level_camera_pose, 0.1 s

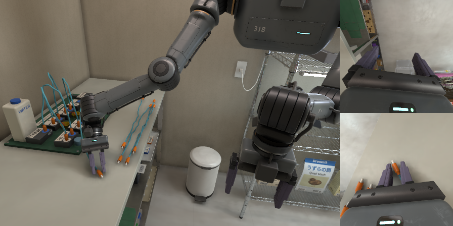R -229 571 576, 25 73 -63, -93 0 -37, 24. L 207 364 321, 0 100 0, 95 0 -32, 94. Base. Camera 590, 3 48 88, 100 -6 0
R443643394525573437407500463024 L552591330500600500595500468094 B500500500

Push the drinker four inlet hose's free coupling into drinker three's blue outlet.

R443643394525574437407500463000
